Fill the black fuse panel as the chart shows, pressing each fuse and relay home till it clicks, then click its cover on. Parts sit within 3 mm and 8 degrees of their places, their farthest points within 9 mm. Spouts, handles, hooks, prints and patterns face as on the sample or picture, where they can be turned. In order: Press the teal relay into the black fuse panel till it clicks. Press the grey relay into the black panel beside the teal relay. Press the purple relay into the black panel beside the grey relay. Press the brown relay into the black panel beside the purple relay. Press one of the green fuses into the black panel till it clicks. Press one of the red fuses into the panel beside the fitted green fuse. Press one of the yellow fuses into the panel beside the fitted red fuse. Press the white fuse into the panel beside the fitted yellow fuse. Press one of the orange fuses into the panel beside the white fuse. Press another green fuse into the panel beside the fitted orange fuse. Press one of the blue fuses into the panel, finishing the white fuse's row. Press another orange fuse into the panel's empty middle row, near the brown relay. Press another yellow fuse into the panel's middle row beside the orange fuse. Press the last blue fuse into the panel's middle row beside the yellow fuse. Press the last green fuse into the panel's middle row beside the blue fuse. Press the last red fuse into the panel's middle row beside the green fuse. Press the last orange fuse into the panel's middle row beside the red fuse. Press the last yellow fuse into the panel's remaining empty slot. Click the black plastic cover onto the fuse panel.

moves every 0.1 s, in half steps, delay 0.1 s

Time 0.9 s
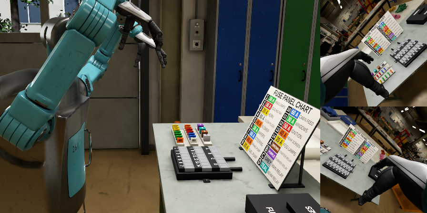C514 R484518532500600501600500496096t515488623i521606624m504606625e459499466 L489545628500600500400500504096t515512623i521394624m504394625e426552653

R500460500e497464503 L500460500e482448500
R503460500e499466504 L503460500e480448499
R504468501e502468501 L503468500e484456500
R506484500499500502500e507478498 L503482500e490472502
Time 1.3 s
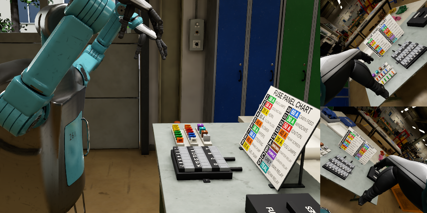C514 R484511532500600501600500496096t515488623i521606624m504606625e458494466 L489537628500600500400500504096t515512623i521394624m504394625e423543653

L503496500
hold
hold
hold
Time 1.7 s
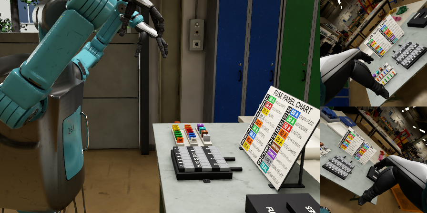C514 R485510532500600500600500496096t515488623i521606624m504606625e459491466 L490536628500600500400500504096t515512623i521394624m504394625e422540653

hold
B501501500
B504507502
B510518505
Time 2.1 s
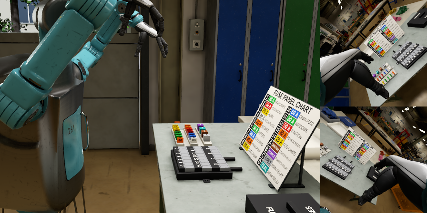C514 R485510533500600500600500496096t515488623i521606624m504606625e460491467 L490536628500600500400500504096t515512623i521394624m504394625e422540654

R503500505 B517530508
B523540511
B527547513
B530552515
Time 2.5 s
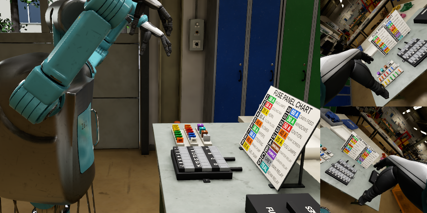C514 R493510548500600500600500499096t515488623i521606624m504606625e467491479 L495536644500600500400500501096t515512623i521394624m504394625e426540665

B531553515
B529551514
B526547513
B522539511
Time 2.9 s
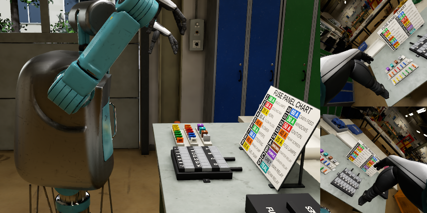C514 R506510575500600500600500503096t515488623i521606624m504606625e483491504 L504536671500600500400500497096t515512623i521394624m504394625e433540689

B517529508
B511518505
hold
hold
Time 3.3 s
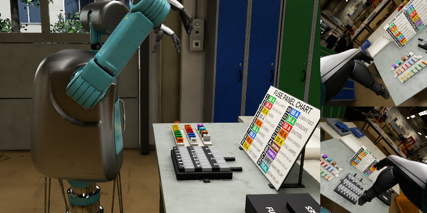C514 R512510589500600500600500505096t515488623i521606624m504606625e492491520 L508537685500600500400500495096t515512623i521394624m504394625e437540703

hold
hold
hold
hold
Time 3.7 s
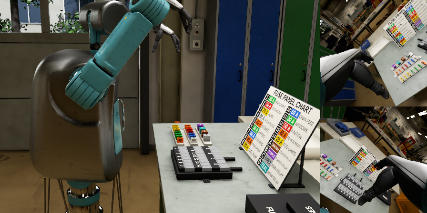C514 R511510588500600500600500505096t515488623i521606624m504606625e491491520 L507536683500600500400500495096t515512623i521394624m504394625e437539703

hold
R500502494 L501504498m500501500
R505516478t500506501i500494501m500494500e502496467 L515532495t500494501i500506501m500506500
R512532455t500511501i500489501m500488500e499492436 L529564488t500489501i500511501m500512500
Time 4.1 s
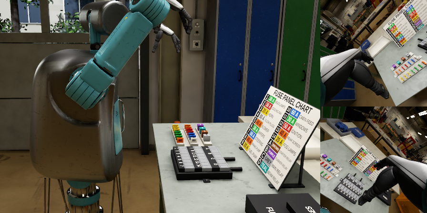C514 R511511586500600500600500505096t515489624i521604625m504605625e492491518 L508539683500600500400500495096t515510624i521396625m504396625e438542703

R519548429t500511501i500488501m500488500e494490405 L541588480t500489501i500512501m500512500
R522558413t500512500i500488500m500488500e497500392 L545600478t500488500i500512500m500512500
R522562406t500512500i500489500m500488500e509518394 L545604478t500488500i500511500m500512500
R524564407t500512500i500490500m500488500e516534398 L547604479t500488500i500510500m500512500
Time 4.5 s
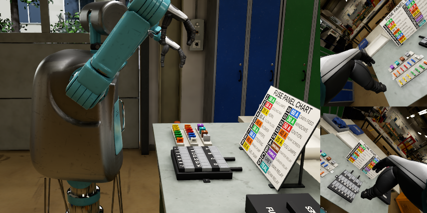C514 R515522570500600500600500505068t515505624i521587626m504588625e492491497 L517559679500600500400500495068t515495624i521413626m504412625e446559703

R524564407t500512500i500489500m500488500e514542404 L548604478t500488500i500511500m500512500
R523564409t500511500i500489500m500488500e508546404 L547604479t500489500i500511500m500511500
R523564409t500510500i500488500m500488500e502552405 L545604478t500492500i500505500m500505500
R523564409t500509500i500494500m500495500e496556407 L545604478t500498500i500504500m500503500
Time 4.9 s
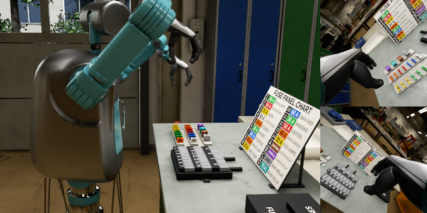C514 R520534553500600500600500505043t515517624i521575626m504575625e494498481 L526578675500600500400500495043t515483624i521424626m504425625e447568701

R523564409t500503500i500494500m500495500e489562409 L547604479500498500500t500502500
R523564409t500503500e480566412 L547604479t500495499i500506499m500503499
R523564409t500502499i500496499e471568414 L548604478t500498500i500501500m500501500
R522564406t501512498i500492498m500496499e467576419 L551602478t500495500i500502500m500502500
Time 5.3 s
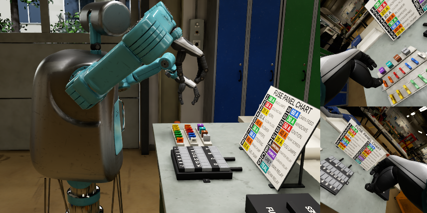C514 R525548534500600500600500506030t515523625i521568626m504568625e492511462 L535600671499600500400499494037t515480624i521429625m504427625e450578698

R524562407t500502500i500499500m500499500 L556594474t500501500i500498500m500499500
R524564407t500507499i500497499m500497499 L560586473501500498500m500499500
R523564409t499496501i500504501m500502500 L555562476i500498500
R521564408 L542538481
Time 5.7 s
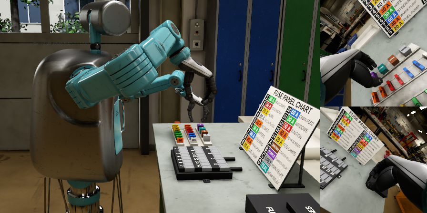C514 R530563512500600500600500505020t515530624i521564625m504566625e480531443 L549620665499600500400499494038t515480624i521427625m504427625e459591688

R520562409i500504501 L525516490
R520560415500498500500
R517548431
R513534451
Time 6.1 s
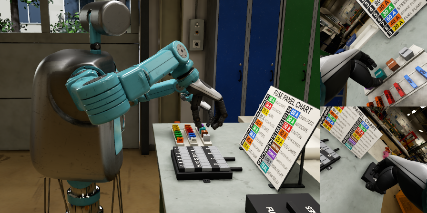C514 R534574496500600500600500506027t515526624i521568626m504568625e469541436 L552622664500600500400500494038t515480624i521427625m504427625e462593686

R508518475
hold
R500500500
hold
hold
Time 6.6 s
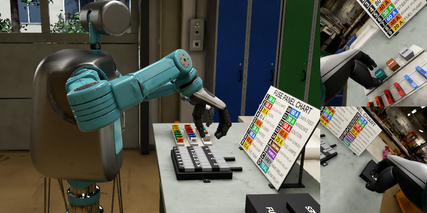C514 R535578491500600500600500506027t515526624i521568626m504568625e464544435 L552622664500600500400500494038t515480624i521427625m504427625e461593686

L500516500
L500530500t500497500i500503500m500502500
L500532500t500495500i500505500m500505500
L500522500i500505500
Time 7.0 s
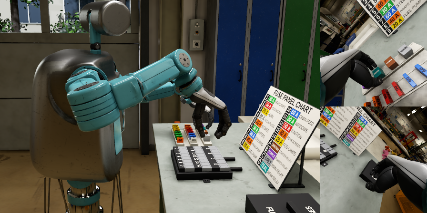C514 R535577491500600500600500506027t515526624i521568626m504568625e464544435 L552626664500600500400500494036t515479624i521428625m504428625e461594686

Lt500496500i500505500m500505500
L500504500t500497500i500505500m500505500
Lt500497500i500501500m500505500
Lt500501500i500501500m499500500
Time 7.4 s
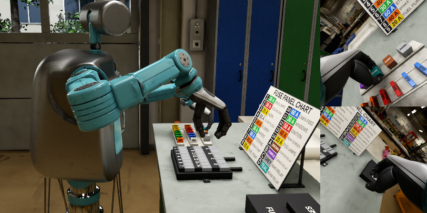C514 R535577491500600500600500506027t515526624i521568626m504568625e464544435 L552628664500600500400500494026t515474624i521433626m504433625e460595685

Lt500492498i500506498m500502499
L500498500t501483496i500512497m500505498
L500492500t502477493i499516495m501508497
L500482500t502479493
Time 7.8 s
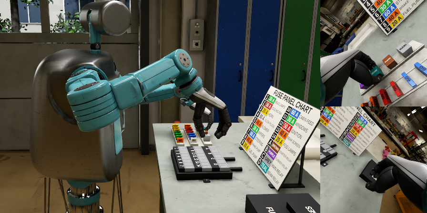C514 R535577491500600500600500506027t515526624i521568626m504568625e464544435 L552628664500600500400500494024t515472624i521435625m504434625e460595685

L500456494t502478493i499516495m500509497
L500436484
L503440453
L505462417
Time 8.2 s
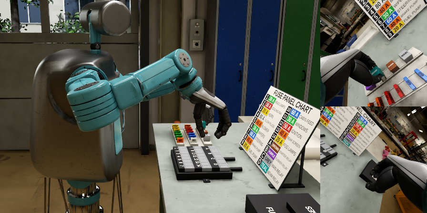C514 R535577491500600500600500506027t515526624i521568626m504568625e464544435 L552618661500600500400500494023t515472624i521435625m504435625e462593686

L506484395
L505494389
L505500389498500499500
L505500389
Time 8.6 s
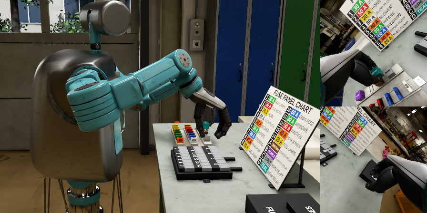C514 R535577491500600500600500506027t515526624i521568626m504568625e464544435 L553615637500600500400500494023t515472624i521435625m504435625e475598674

L505500389
L505500389
L505500389501500498500
L505500389
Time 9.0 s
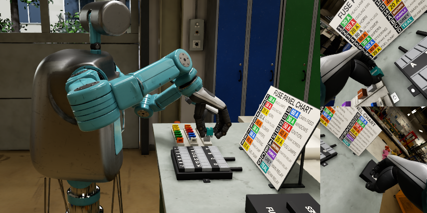C514 R535577491500600500600500506027t515526624i521568626m504568625e464544435 L554615617500600500400500494023t515472624i521435625m504435625e483600663

L505498389
L505500389
L504500390e538488427
L505500389498502499500e547468442
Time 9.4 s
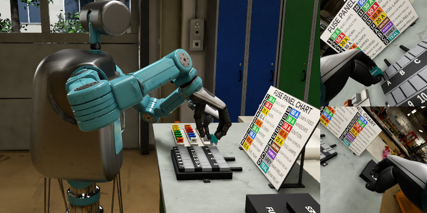C514 R535577491500600500600500506027t515526624i521568626m504568625e464544435 L556615593501600500400501494023t515472624i521435625m504435625e491602646

L504500390e545460441
L506500392498500499500e531470424
L506504392e520478415
L505510396e520470425
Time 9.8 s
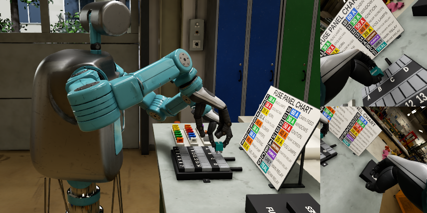C514 R535577491500600500600500506027t515526624i521568626m504568625e464544435 L557615570501600500400501494023t515472624i521435625m504435625e500595632

L504514419e519464447
R500500500 L501512446e514470468
L501508474e507484485
L499504492e504496495
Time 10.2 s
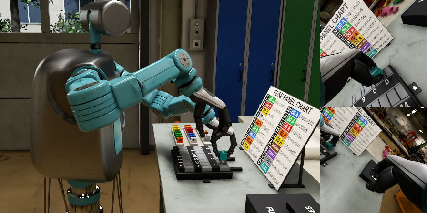C514 R535578491500600500600500506027t515526624i521568626m504568625e464544435 L557618555502600500400502494023t515472624i521435625m504435625e504589619

hold
hold
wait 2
L503496500t502474491i499518494m501509497
Lt503470488i499521492m501510496e509486502
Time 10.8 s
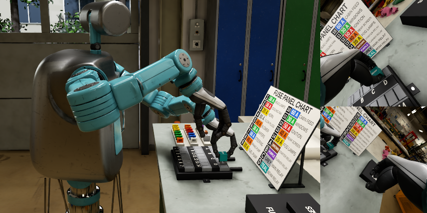C514 R535578491500600500600500506027t515526624i521568626m504568625e464545435 L557618555502600500400502494023t515472624i521435625m504435625e504588619

L501504498m501511496
L500514500t503470488e505492507
L500522500e503496505
L500524500e503496505
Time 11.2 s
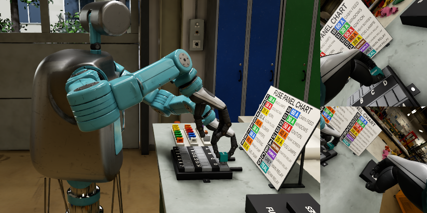C514 R535578491500600500600500506027t515526624i521568626m504568625e464544435 L558620554502600500400502494022t515472624i521435625m505435625e505586620

L498530499e505496507
L497538500e503496508
L497534503e500500506
hold
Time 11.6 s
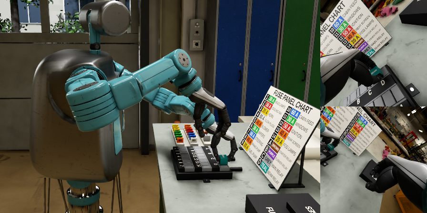C514 R535577491500600500600500506027t515526624i521568626m504568625e464545435 L558622554503600499400503494022t515472624i520435625m505435625e506584621

hold
L499514502t503477492i500516494m500508497
L500506500t501492498i500506499m500503499e506490502
L500502500t500501500i500499500m500499500e510484503
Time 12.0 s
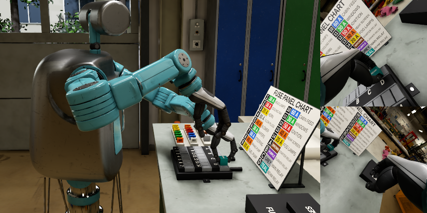C514 R535578491500600500600500506027t515526624i521568626m504568625e464544435 L558623554502600499400502494022t515472624i521435625m504435625e506584622

L500500500t500501500e507486504
Lt500501500i500498500m500498500e504492501
L500496500t500502500i500498500m500498500
L500488500t500505500i500495500m500495500
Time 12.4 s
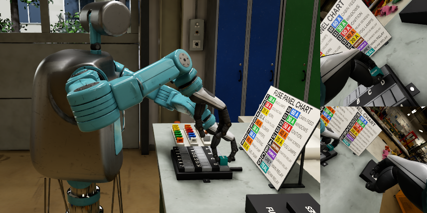C514 R535578491500600500600500506027t515526624i521568626m504568625e464545435 L558623554502600500400502494027t515474624i521433625m504432625e508581622

L500480500t500506500i500494500m500495500
L500472500t500504500i500496500
L500466506
L498468533t500500501
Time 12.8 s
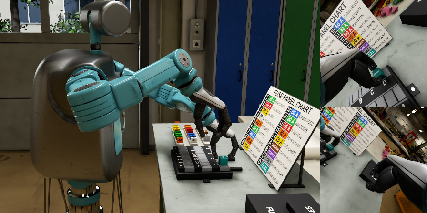C514 R535577491500600500600500506027t515526624i521568626m504568625e464545435 L558619554502600500400502494038t515479624i521427626m504427625e509579623

L495478567
L495490595
L496496610502500501500e488502600
L496500612e481498605
